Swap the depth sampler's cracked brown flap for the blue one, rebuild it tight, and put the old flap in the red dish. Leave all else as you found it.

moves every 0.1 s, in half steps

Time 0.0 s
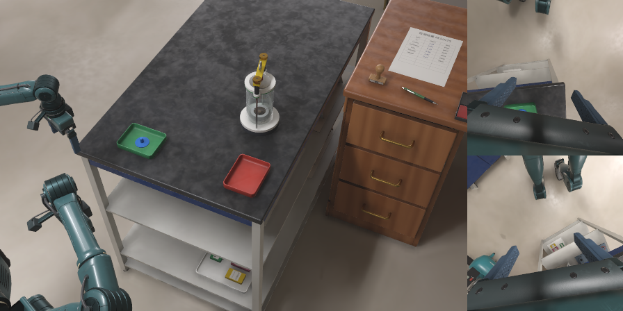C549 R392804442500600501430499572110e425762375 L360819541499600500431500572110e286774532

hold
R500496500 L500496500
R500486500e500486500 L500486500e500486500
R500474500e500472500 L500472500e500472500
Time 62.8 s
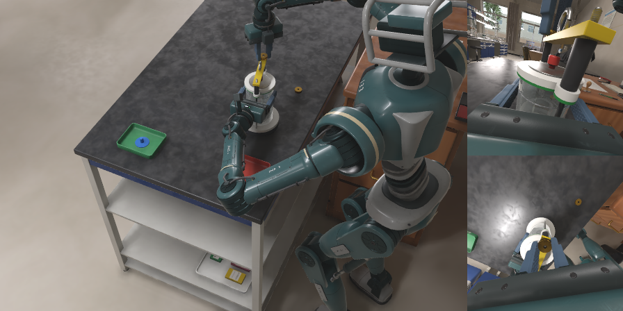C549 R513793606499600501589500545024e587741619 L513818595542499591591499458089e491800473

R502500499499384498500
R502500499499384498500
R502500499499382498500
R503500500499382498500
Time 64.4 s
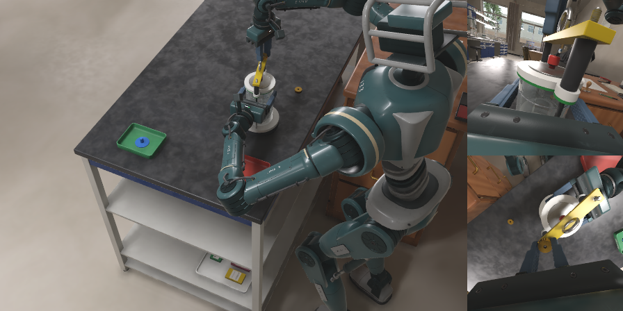C549 R513792606500600500439500421024e586750622 L513818595542499591591499458089e491800473

R500500500499390498500
R500500500499434498500
R500500500500486500510
R500500500500546500500
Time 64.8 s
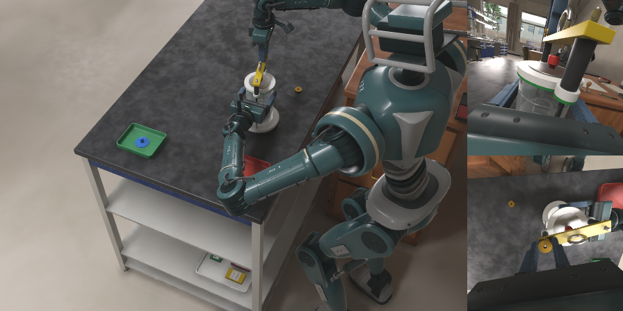C549 R513792606500600500468500405031e586751622 L513818595542499591591499458089e491800472

R500500500500594500500
R500500500503614500500
R500500500503616500500e503486498
R502498499501616502500
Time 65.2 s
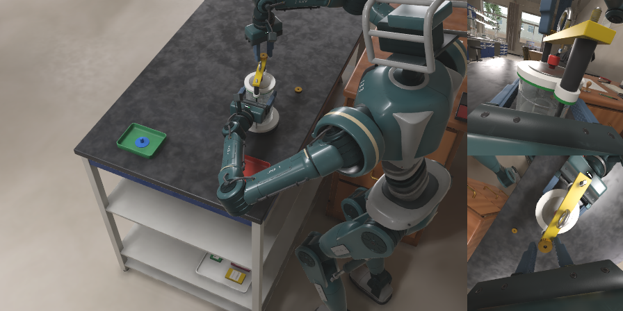C549 R513792606500600501408500462034e586749621 L513818595542499591591499458089e491800472

R500498500500618500500
R500500500500618500500
R500500500501616502500
R500500500501616502500
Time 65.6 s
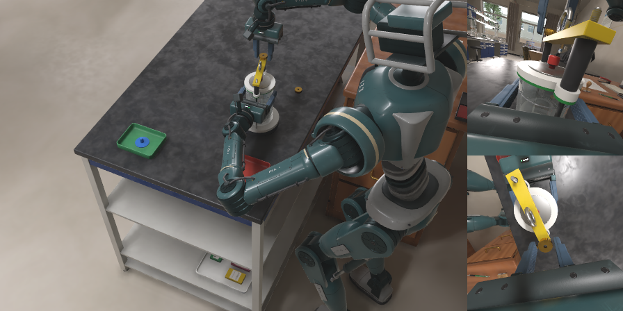C549 R514792606500600500412500548034e587747621 L513818595542499591591499458089e491800472

R500500500500616500500
R500500500500618500500
R500500500503618500500
R500500500503616500500e502484496
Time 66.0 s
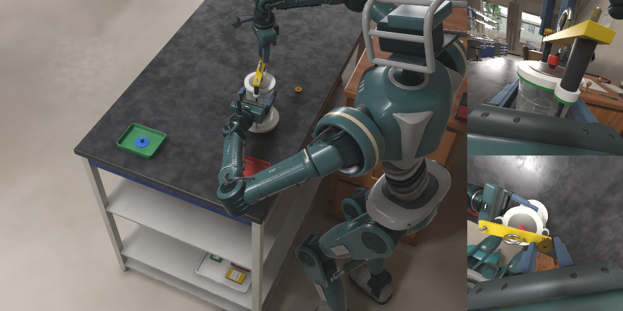C549 R513792606500600500483500599034e587746621 L513818595542499591591499458089e491800472

R500500500500616500500
R500500500500618500500
R500500500503618500500
R500500500503616500500
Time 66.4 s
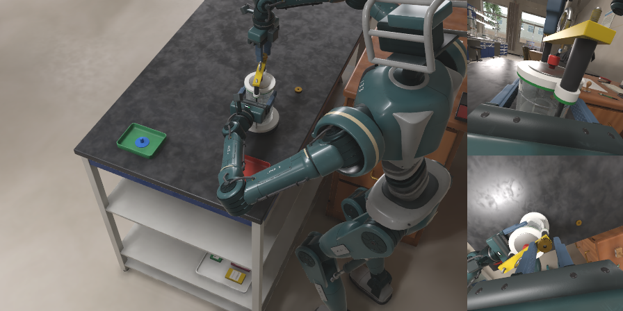C549 R513792606500600501566499575034e587743620 L513818595542499591591499458089e491800472

R500500500500616500500
R500500500500618500500
R500498500501618502500e502480493
R500498500501616502500
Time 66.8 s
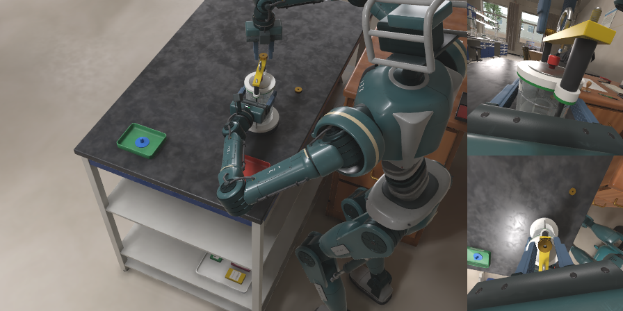C549 R513792606500600500600500495034e587740619 L513818595542499591591499458089e491800472

R501500502500616500500
R500500500502616499500
R500500500502610499500
R502500499500568500500
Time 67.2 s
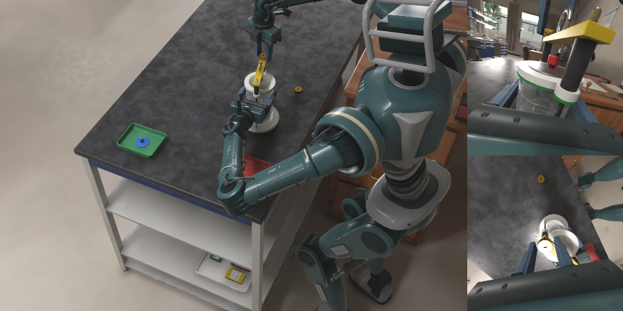C549 R513792606500600500564500423034e588736617 L513818595542499591591499458089e491800472

R502500499500514500482
R500500500500454500500
R500500500500406500500
R502500499497384500500
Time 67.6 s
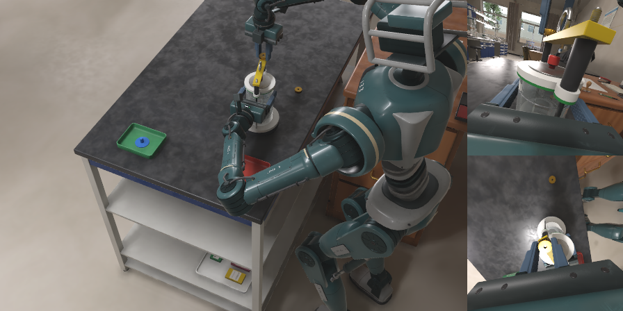C549 R513792606500600501591500458024e588737618 L513818595542499591591499458089e491800472

R502500499497382500500
R502500499499382498500
R502500499499382498490
R502500499499382498500
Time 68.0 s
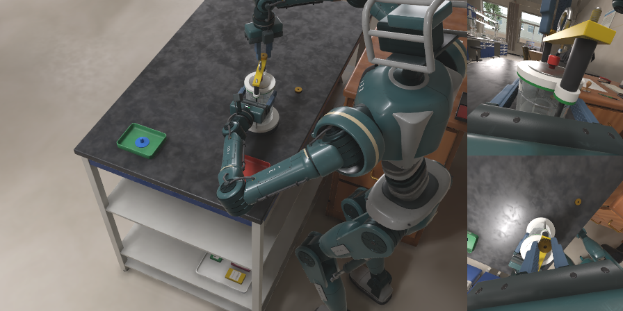C549 R513792606499600501590500545024e587741620 L513818595542499591591499458089e491800472

R502500499499382498500
R503500498499382498500
R503500498498382497500
R504500499498382497500e498506501
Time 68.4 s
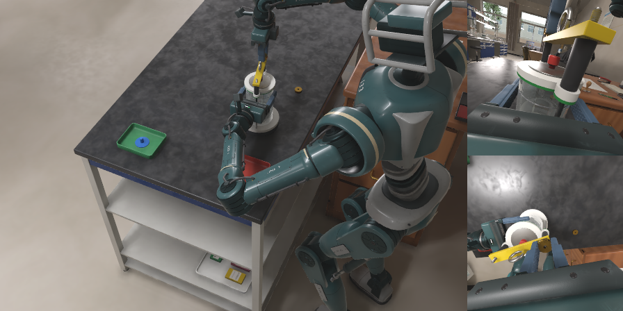C549 R513792606500600500521500598024e587744620 L513818595542499591591499458089e491800472

R504500499499382498500
R503500500499382498500
R503500500499382498500
R503500500499382498500
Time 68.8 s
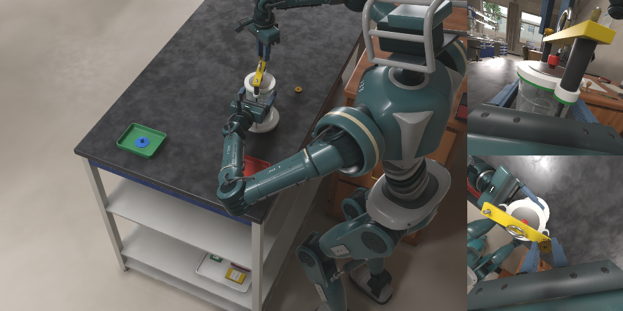C549 R513792606499600501437499577024e587746621 L513818595542499591591499458089e491800473

R503500500499382498500
R503500500499382498500
R501500502498384497500
R501500502498384497500
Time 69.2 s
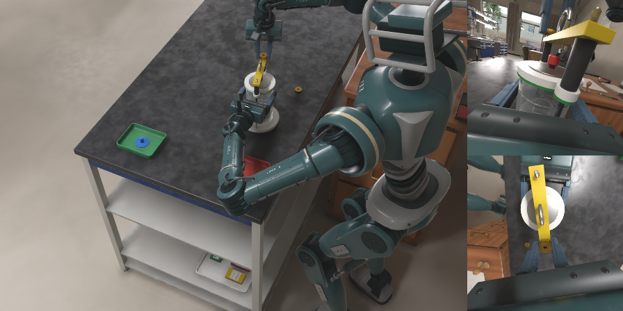C549 R513792606499600500400499499024e587748622 L513818595542499591591499458089e491800473

R501500502499382498500
R501500502499382498500
R501500502499384498500
R501500502500384500500
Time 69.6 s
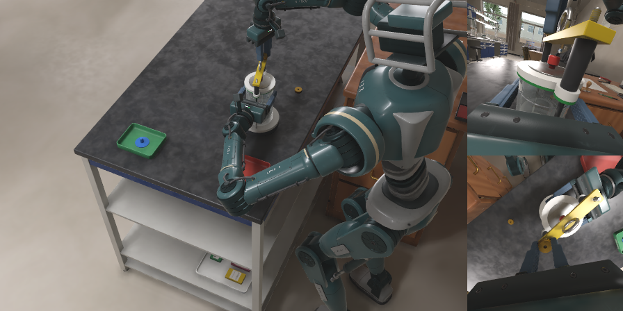C549 R514792606500600500438500421024e586750622 L513818595542499591591499458089e491800473

R498500501500390500500
R498500501500432500500
R500500500500478500500
hold
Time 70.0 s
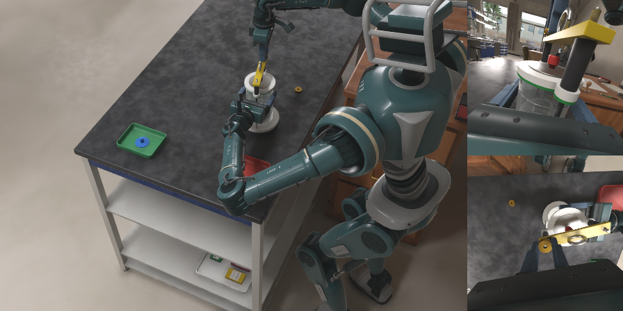C549 R514792606500600500475500403024e586751622 L513818595542499591591499458089e491800472

hold
R500500500500550500510
R500500500500600500500
R500500500502616499500e499488496
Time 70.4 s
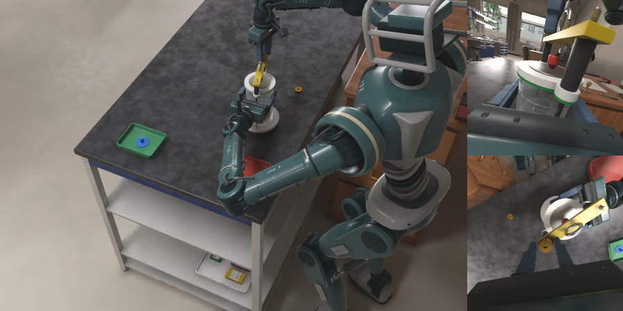C549 R514792606500600500433500426034e586750622 L513818595542499591591499458089e491800472

R500500500502616499500
R499500498501616502500
R500502500501616502500
R500500500500618500500
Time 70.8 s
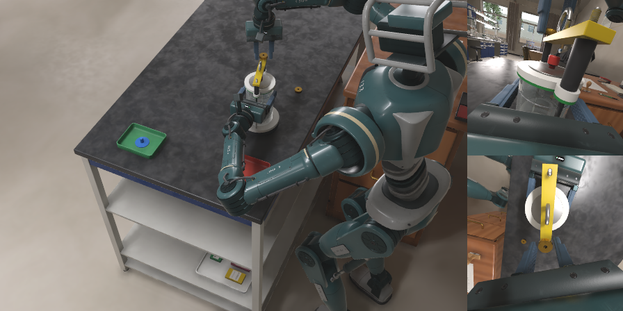C549 R514792606500600500400500505034e586748621 L513818595542499591591499458089e491800472

R500500500500618500500
R500500500503616500500
R500500500503616500500
R500498500501616502500e503484498
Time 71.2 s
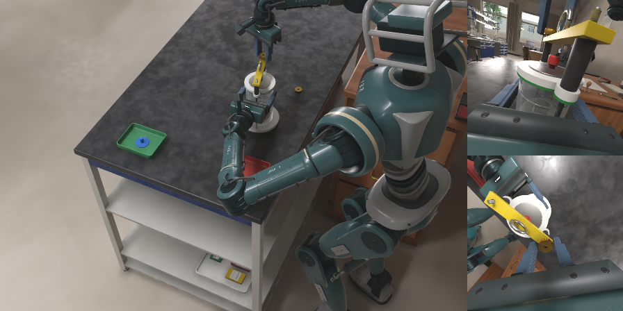C549 R513792606500600500442500581034e586747621 L513818595542499591591499458089e491800472

R500500500500618500500
R500500500500618500500
R500500500501616502500
R500500500503616500500
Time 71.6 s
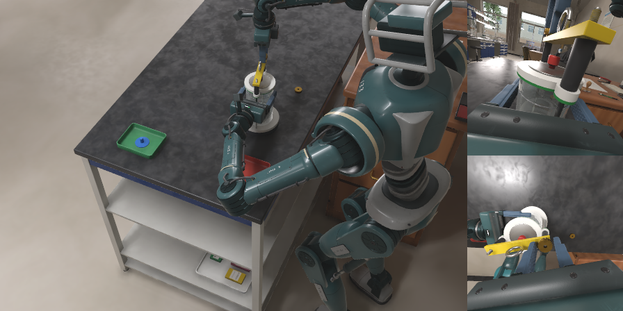C549 R514792606500600500527500596034e587744621 L513818595542499591591499458089e491800472

R501500502502618499500
R500500500500618500500
R500500500501616502500
R500500500501616502500e502480493
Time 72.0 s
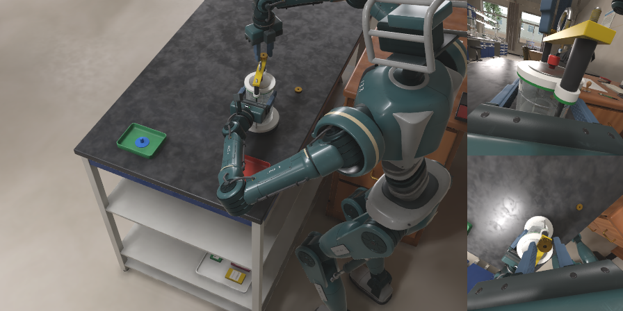C549 R513792606500600500592500539034e587742620 L513818595542499591591499458089e491800472

R500500500502618499500
R500498500500618500500
R500498500501616502500
R501500502502616499500
